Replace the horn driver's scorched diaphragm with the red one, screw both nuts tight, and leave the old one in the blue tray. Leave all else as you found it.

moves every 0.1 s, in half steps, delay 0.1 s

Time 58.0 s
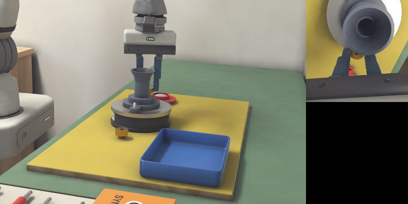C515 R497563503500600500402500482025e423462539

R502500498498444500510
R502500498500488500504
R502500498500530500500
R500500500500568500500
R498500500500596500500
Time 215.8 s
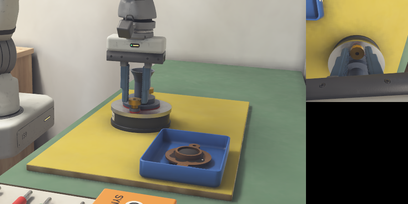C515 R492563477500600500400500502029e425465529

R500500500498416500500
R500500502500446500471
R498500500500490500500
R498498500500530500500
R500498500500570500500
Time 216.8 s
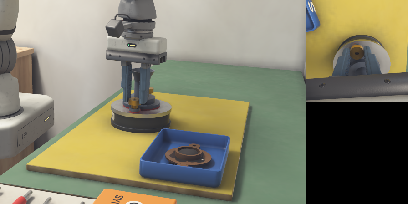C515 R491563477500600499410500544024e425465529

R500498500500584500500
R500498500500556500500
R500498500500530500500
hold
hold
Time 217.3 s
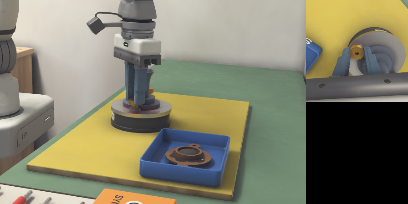C515 R491563477500600500448500586024e425465529

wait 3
R500496500
hold
hold
R500496500500486500510
R500496500500468500505
R500496500500444500500
R500496500500424500500
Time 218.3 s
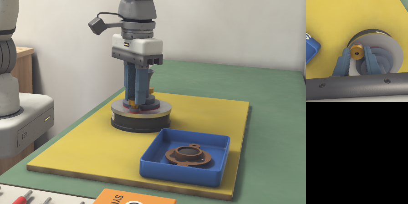C515 R492563477500600500435500576028e425465529

R498500500500414500500
R498500500500416500500
R500500500500434500500
R500500500500458500471
R500500500500492500500
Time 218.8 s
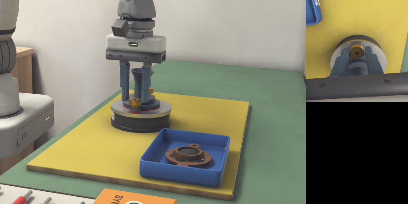C515 R491563477500600500402500518025e425465529

R500500500500524500500
R500500500500554500500
R500500500500576500500
R500500500500586500500
R500500500500584500500
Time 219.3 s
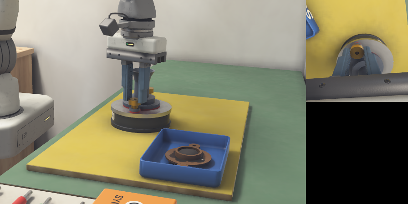C515 R491563477500600500417500555024e425465529

R500500500500566500500
R500500500500544500500
R500500500500522500500
R500500500500508500500
hold
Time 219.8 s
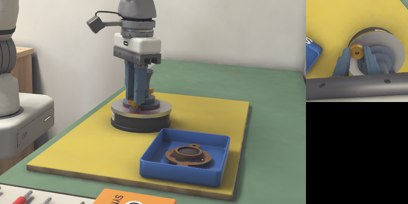C515 R491563477500600500448500585024e425465529

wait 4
R500502500
hold
hold
R500502500500486500510
R500502500500468500505
R500502500500444500500
R500502500500422500500
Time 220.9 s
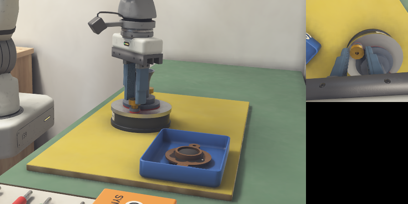C515 R491563477500600500435500576033e425465529

R498500500500414500500
R500498500500416500500
R500498500500434500500
R500500500500458500471
R500500500500492500500
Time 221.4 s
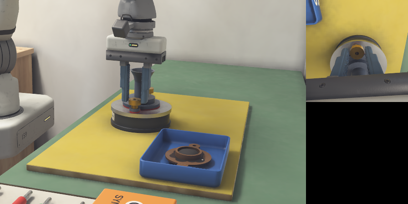C515 R491563477500600500402500518025e425465529

R500500500500524500500
R500500500500554500500
R500500500500576500500
R500500500500588500500
R500500500500586498500
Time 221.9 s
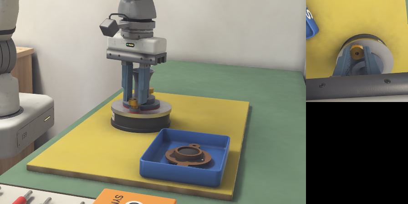C515 R491563477500600500416500555023e425465529

R500500500500566498500
R500500500500544500500
R500500500500524500500
hold
hold
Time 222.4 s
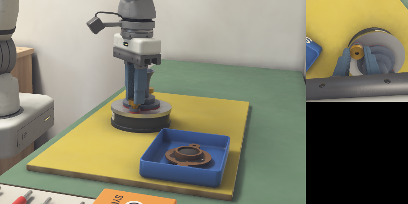C515 R491563477500600500447500585023e425465529

R500500500500490500510
R500500500500472500506
R500500500500446500500
R500500500500424500500
R500500500500414500500
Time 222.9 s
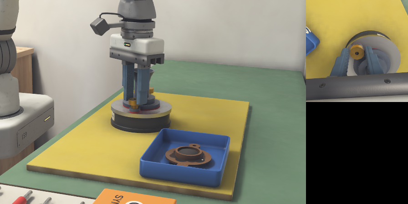C515 R491563477500600500425500566029e425465529

R500498500500416500500
R498498500498434500500
R498500500498458500471
R500500500500492500500
R500500500500524500500
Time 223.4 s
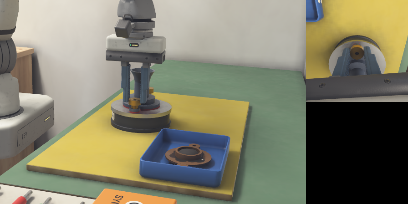C515 R491563477500600499401500514024e425464529

R500500500500556500500
R500500500500578500500
R500500500502588500500
R500500500502588500500
R500500500500570500500
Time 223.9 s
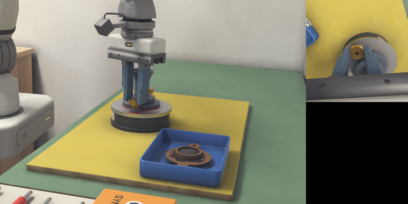C515 R491563477500600500425500567026e425465529

R500500500500548500500
R500500500500524500500
hold
hold
R500500500500486500510
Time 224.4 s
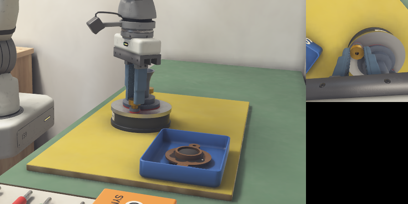C515 R491563477500600500448500585024e425465529

R500500500500468500505
R500500500500444500500
R500500500500424500500
R500500500500412500500
R500500500498414500500
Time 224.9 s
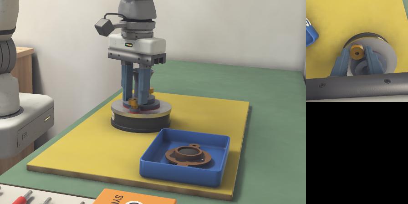C515 R491563477500600500415500553029e425465529

R500498500498434500500
R500498500500460500471
R500500500500492500500
R500500500500522500500
R500500500500554500500
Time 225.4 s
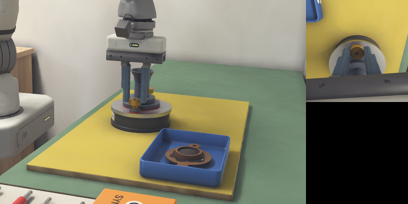C515 R491563477500600499402500519025e425465529

R500500500500578498500
R500500500500588498500
R500500500502588500500
R500500500502570500500
R500500500500546500500
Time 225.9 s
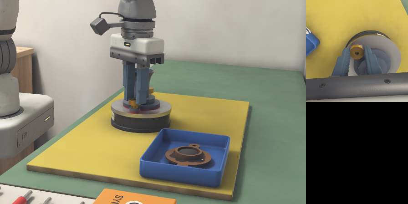C515 R491563477500600500436500577025e425465529

R500500500500524500500
R500500500500508500500
hold
hold
R498500500500500500510
R498500500500500500506
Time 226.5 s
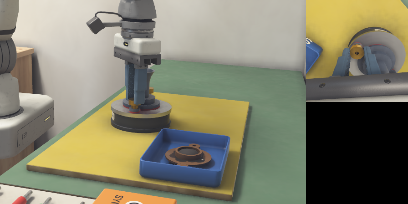C515 R491563477500600500448500586024e425465529

hold
hold
hold
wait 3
R500484500
R500464500
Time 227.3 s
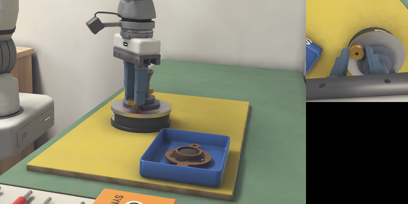C515 R491563477500600500448500586030e425465529

R500438500
R498420502498500498540
R488418508492500490500
R476428514484500482500
R468446517478500476500
